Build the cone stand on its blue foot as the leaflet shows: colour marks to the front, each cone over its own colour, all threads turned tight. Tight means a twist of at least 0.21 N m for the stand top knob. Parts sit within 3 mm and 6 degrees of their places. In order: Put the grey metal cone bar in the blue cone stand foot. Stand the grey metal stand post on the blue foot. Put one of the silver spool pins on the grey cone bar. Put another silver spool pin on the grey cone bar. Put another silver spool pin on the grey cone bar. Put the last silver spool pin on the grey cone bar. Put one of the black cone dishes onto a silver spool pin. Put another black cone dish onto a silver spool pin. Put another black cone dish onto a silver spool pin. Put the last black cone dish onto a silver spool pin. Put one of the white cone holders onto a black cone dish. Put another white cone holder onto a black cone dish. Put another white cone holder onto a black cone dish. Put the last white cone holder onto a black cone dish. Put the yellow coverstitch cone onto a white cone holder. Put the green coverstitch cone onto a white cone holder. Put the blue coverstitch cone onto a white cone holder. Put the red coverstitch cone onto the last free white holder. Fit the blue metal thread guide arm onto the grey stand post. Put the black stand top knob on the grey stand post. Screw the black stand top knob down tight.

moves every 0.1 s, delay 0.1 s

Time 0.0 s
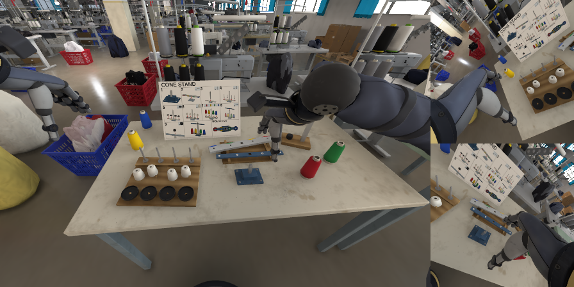C541 R532569333500600500494500600096t515488623i521606624m504606625r487607622l472604602e611543294 L409547328500600500506500400096t515512623i521394624m504394625r487393622l472396602e361542258 E497541

hold
R500499500 L500499500
R500495500e500495500 L500495500e500495500
R500490500e500490500 L500490500e500490500
R500486500e500486500 L500486499e500486500
R500483499e500483500 L500483499e500483500
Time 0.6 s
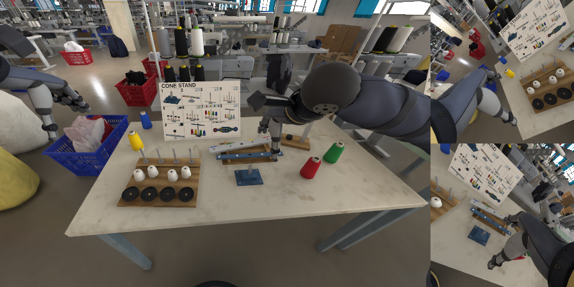C541 R532568333500600500494500600096t515488623i521606624m504606625r487607622l472604602e611543294 L409547329500600500506500400096t515512623i521394624m504394625r487393622l472396602e361542258 E497541

R500479500e500480500 L500479500e500480501
R500475500e500477500 L500475500e501477502
R500475500e499477500 L500475500e501477502
R500478499e500480500 L500478500e501480501
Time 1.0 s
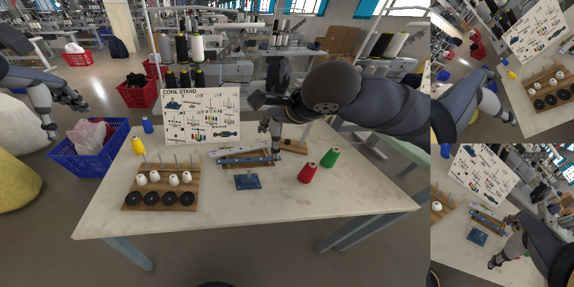C541 R532567334500600500494500600096t515488623i521606624m504606625r487607622l472604602e610542294 L409546328500600500506500400096t515512623i521394624m504394625r487393622l472396602e361542258 E497541

R500483500e500484500 L500483500e500483500
R500484500e500484500 L500484500e500484500
R500484500e500483500 L500484500e500483500
R500483500e500482500 L500483500e500482500
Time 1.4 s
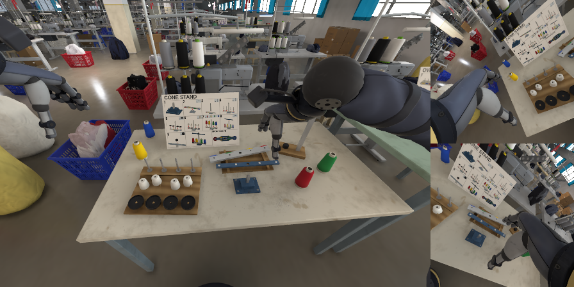C541 R532566333500600500494500600096t515488623i521606624m504606625r487607622l472604602e610542294 L409545329500600500506500400096t515512623i521394624m504394625r487393622l472396602e361541258 E497541

R500480500e500481500 L500480499e500481500
R500482499e500482500 L500481499e500482500
R500481500e500482500 L501481500e500481500
R500482500e500482500 L501483500e500482500
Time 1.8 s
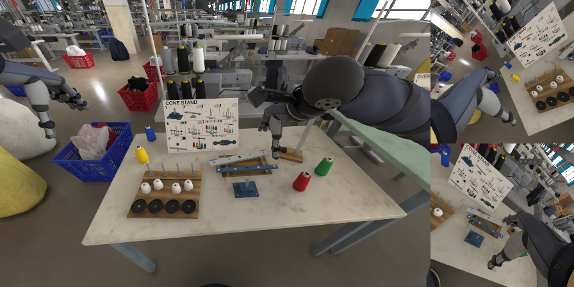C541 R532567333500600500494500600096t515488623i521606624m504606625r487607622l472604602e610542294 L409545328500600500506500400096t515512623i521394624m504394625r487393622l472396602e361541259 E497541

R500482500e500482500 L500482500e500482500
R500483500e500482500 L500482500e500482500
R500482500e500482500 L500481500e500482500
R500483500e500483500 L500483500e499483499
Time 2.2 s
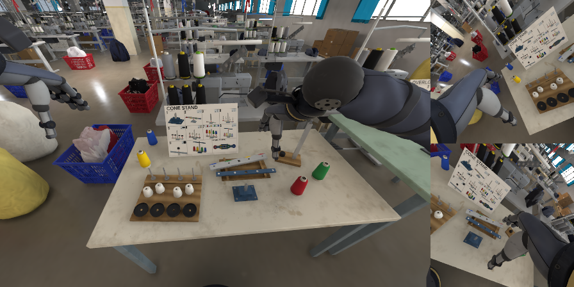C541 R532567334500600500494500600096t515488623i521606624m504606625r487607622l472604602e610542294 L409545328500600500506500400096t515512623i521394624m504394625r487393622l472396602e361541259 E497541

R500481500e500482500 L500482500e500482500
R500483499e500483500 L500483500e500483500
R500484499e501483500 L500484500e500483500
R501481500e501480500 L500481500e500480499
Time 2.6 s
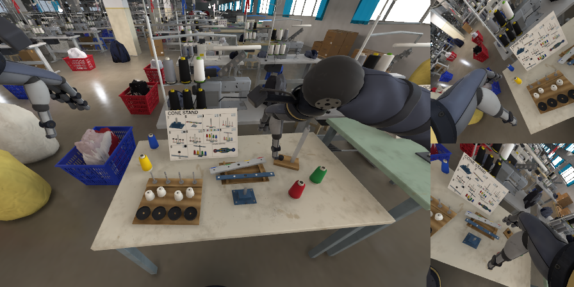C541 R532566333500600500494500600096t515488623i521606624m504606625r487607622l472604602e610542294 L409545329500600500506500400096t515512623i521394624m504394625r487393622l472396602e361541259 E497541

R501478500e500478500 L500478499e500478499
R500477500e500478500 L500477499e500478500
R500479500e500479500 L500479500e500479500
R500480500e500480500 L500480500e500480500
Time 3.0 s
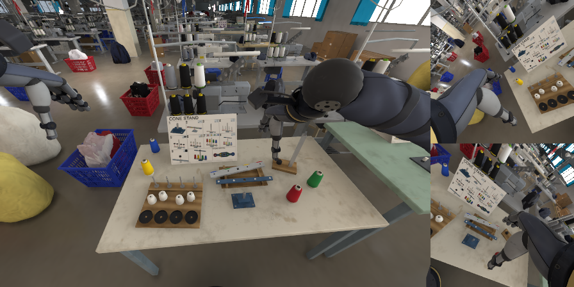C541 R532567333500600500494500600096t515488623i521606624m504606625r487607622l472604602e610542294 L409545328500600500506500400096t515512623i521394624m504394625r487393622l472396602e361542258 E497541

R500481500e500480500 L500481500e500480500
R500481500e500480500 L500481500e499480499
R500484500e501481499 L500484500e499480497
R500488499e501486499 L500488499e499485498
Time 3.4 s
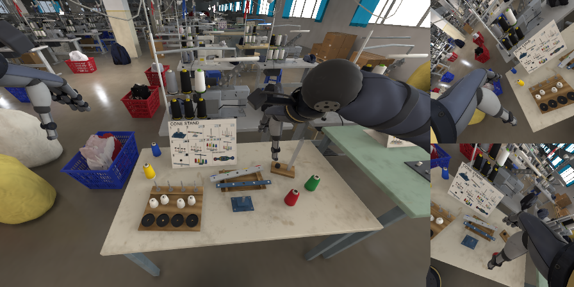C541 R532568334500600500494500600096t515488623i521606624m504606625r487607622l472604602e611542294 L409546329500600500506500400096t515512623i521394624m504394625r487393622l472396602e361541258 E497541

R500492499e500492500 L500492499e500492500
hold
hold
B500500499
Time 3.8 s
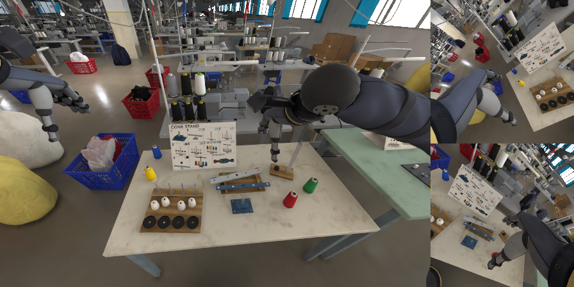C541 R532569333500600500494500600096t515488623i521606624m504606625r487607622l472604602e611543294 L409547328500600500506500400096t515512623i521394624m504394625r487393622l472396602e361542258 E497541

B502500493
B506500481
R501500501 L501500501 B510500468
R503501503 L503500504 B513500457
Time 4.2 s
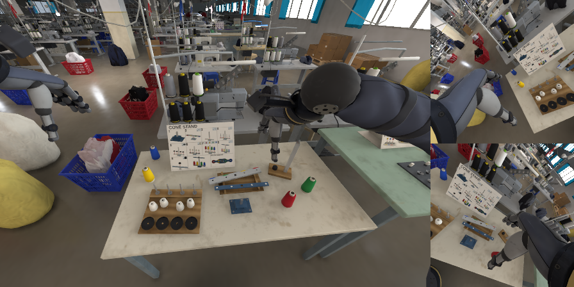C541 R532568334500600500494500600096t515488623i521606624m504606625r487607622l472604602e611543294 L409547328500600500506500400096t515512623i521394624m504394625r487393622l472396602e361542258 E497541

B515499447
L502500502 B518499438
B521499433
B522499428
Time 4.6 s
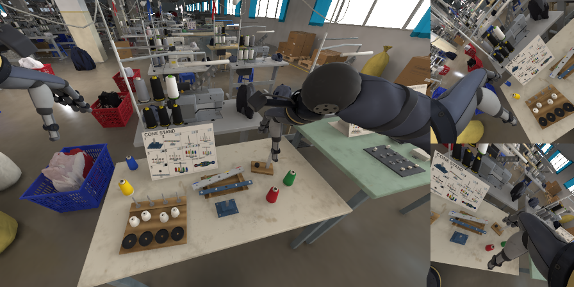C541 R533568333500600500494500600096t515488623i521606624m504606625r487607622l472604602e611543293 L409547329500600500506500400096t515512623i521394624m504394625r487393622l472396602e361542258 E497541

R501500500 B522498424
L501500501 B523498423
B523498427
B521498431
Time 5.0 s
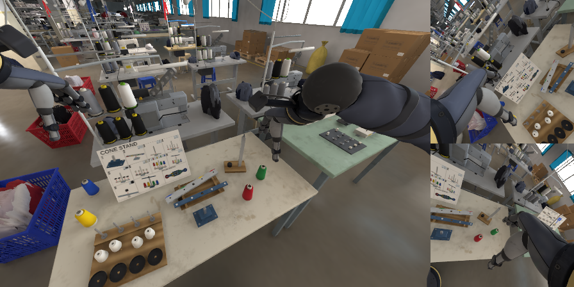C541 R533568333500600500494500600096t515488623i521606624m504606625r487607622l472604602e611543293 L409547329500600500506500400096t515512623i521394624m504394625r487393622l472396602e361542258 E497541

B519499436
B517499443
L499499497 B515499451
R499499499 B512499462
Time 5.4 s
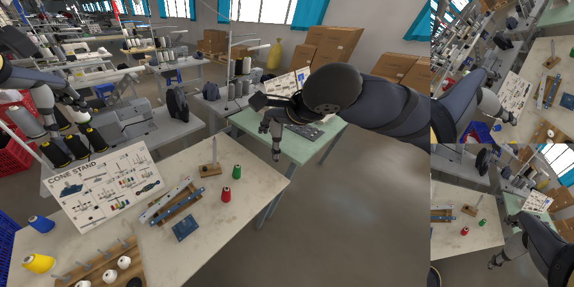C541 R533568333500600500494500600096t515488623i521606624m504606625r487607622l472604602e611543293 L409547329500600500506500400096t515512623i521394624m504394625r487393622l472396602e361542258 E497541

B508499474
R498499499 L499499498 B504500487
L497499497
hold
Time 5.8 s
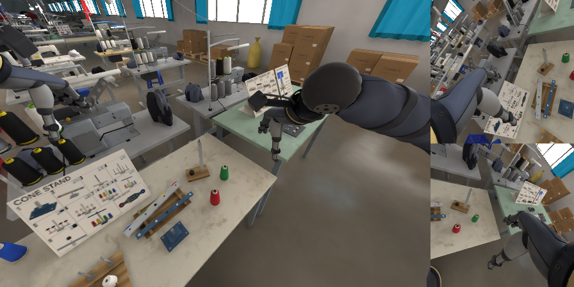C541 R533569333500600500494500600096t515488623i521606624m504606625r487607622l472604602e610543293 L409547329500600500506500400096t515512623i521394624m504394625r487393622l472396602e360542257 E497541

hold
L501500500
hold
hold
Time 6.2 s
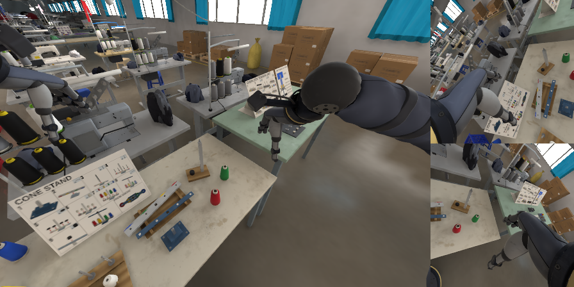C541 R533568333500600500494500600096t515488623i521606624m504606625r487607622l472604602e611543294 L409547329500600500506500400096t515512623i521394624m504394625r487393622l472396602e361542258 E497541

hold
hold
E502501
E518507
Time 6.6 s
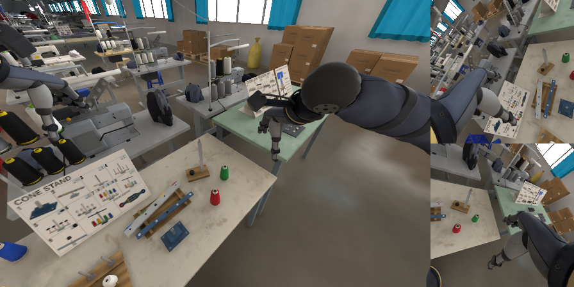C541 R532568333500600500494500600096t515488623i521606624m504606625r487607622l472604602e611543294 L409547328500600500506500400096t515512623i521394624m504394625r487393622l472396602e361542258 E497541

E547519
E581532
E609543
E624549
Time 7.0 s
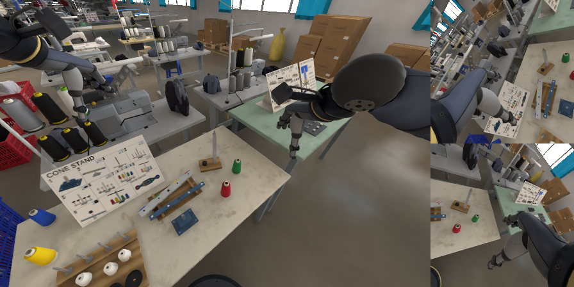C545 R549567327500600500511500599096t515488623i521606624m504606625r487607622l472604602e619541274 L426545342500600500489500401096t515512623i521394624m504394625r487393622l472396602e367541280 E506545

E623549
E605542
E574530
hold
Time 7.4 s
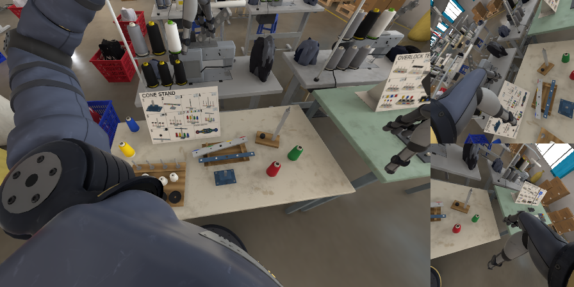C557 R590563290500600500559500581096t515488623i521606624m504606625r487607622l472604602e625538210 L491542365500600500441500419096t515512623i521394624m504394625r487393622l472396602e409537341 E536557

hold
hold
hold
hold
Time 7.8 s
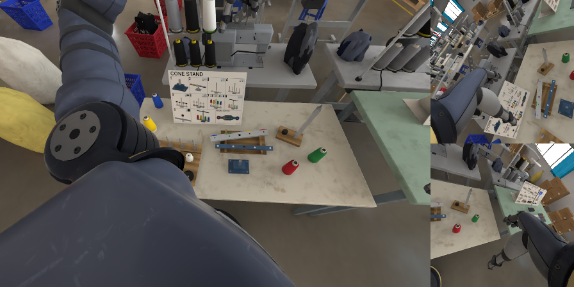C560 R597562277500600500570500572096t515488623i521606624m504606625r487607622l472604602e621537193 L510541365500600500430500428096t515512623i521394624m504394625r487393622l472396602e425536353 E544560

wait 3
R499501501499499500500
R499503502498496501500
R498505504497493502500e501507504
R498507505496491503500e501511507
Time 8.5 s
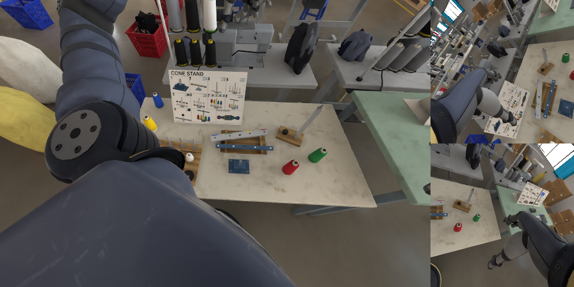C560 R597563278499600498567502574096t515488623i521606624m504606625r487607622l472604602e621537193 L510541365500600500430500428096t515512623i521394624m504394625r487393622l472396602e425536353 E544560

R497510507496488503500e501515508
R497512509496485504500e501517507
R496513510495483505500e501519509
R496515510496481505500e500523509
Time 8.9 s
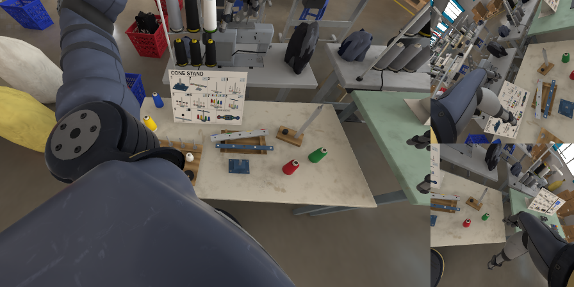C560 R595567281495599490550511586096t515488623i521606624m504606625r487607622l472604602e621543196 L510540365500600500430500428096t515512623i521394624m504394625r487393622l472396602e425536353 E544560

R496517511497479506500e499527510
R497519511498478507500e498528508
R497522512500476508500e496530509
R498523513502475509500e494536508
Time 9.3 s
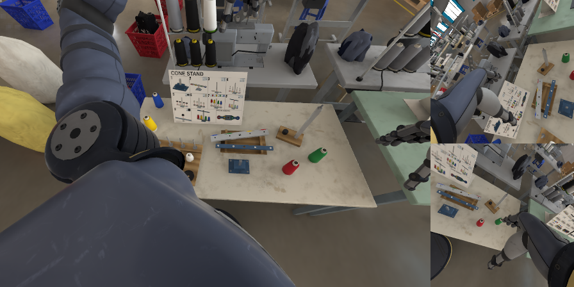C560 R593575286489598483519518597096t515488623i521606624m504606625r487607622l472604602e621554201 L510541365500600500430500428096t515512623i521394624m504394625r487393622l472396602e425536353 E544560

R499525512505476509500e492537506
R500528512507477509500e490538503
R502530511510478509500e487540503
R503532510512479509500e485540500
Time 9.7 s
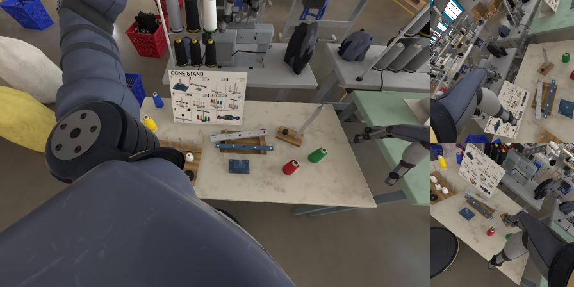C560 R593587292481597486480510598096t515488623i521606624m504606625r487607622l472604602e617570204 L510541365500600500430500428096t515512623i521394624m504394625r487393622l472396602e425536353 E544560

R504535508514482509500e483539497
R505537507516485509500e480538495
R505539505517487508500e478537493
R506541502518491506500e477535491
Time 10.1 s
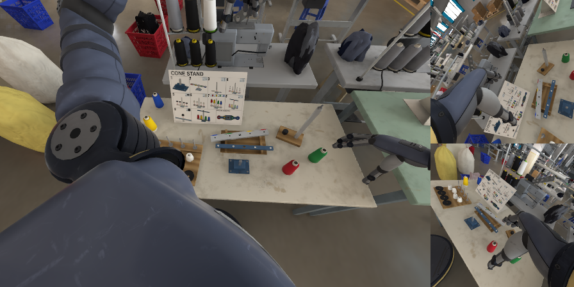C560 R594603296469595501456485588096t515488623i521606624m504606625r487607622l472604602e610587203 L510541365500600500430500428096t515512623i521394624m504394625r487393622l472396602e425536353 E544560

R507543499517494505500e475534489
R507544497517497504500e474530489
R506544494516499503500e475527488
R505543492514501502500e476524488
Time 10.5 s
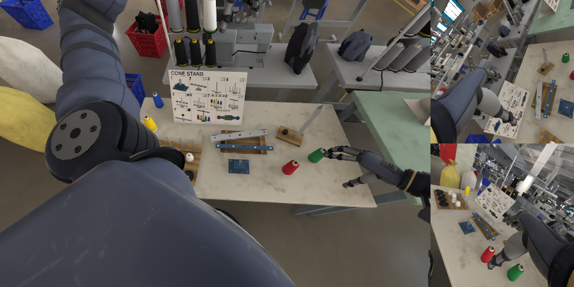C560 R597622296461589523452459577096t515488623i521606624m504606625r487607622l472604602e599602199 L510541365500600500430500428096t515512623i521394624m504394625r487393622l472396602e425536353 E544560

R505541490512502501500e476521488
R504538489510503499500
R503534489509504499500
R502530488507504499500
